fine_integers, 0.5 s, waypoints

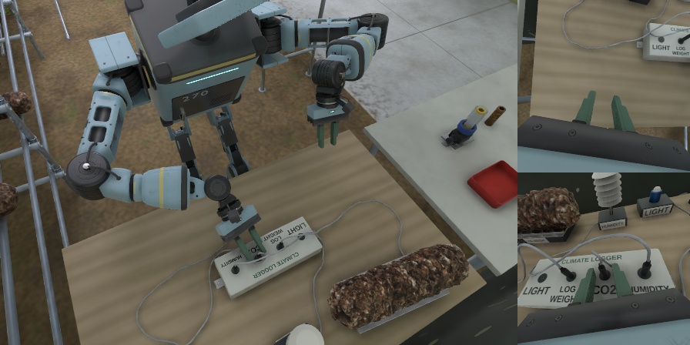R 669 -105 928, 83 15 -54, 17 -98 -1, 30. L 484 232 1019, 42 -7 -91, -17 -98 0, 30. Base. Camera 929 -266 1768, -48 29 -83, 46 89 3
66850,-10515,92751,-26655,-2242,-14604,3016,48399,23221,101864,30179,-2650,6693,3017,0,0,0

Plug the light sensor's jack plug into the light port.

65235,-10704,93559,-26949,-2782,-14355,3018,48420,23233,101808,30181,-2650,6682,3017,7,-17,1
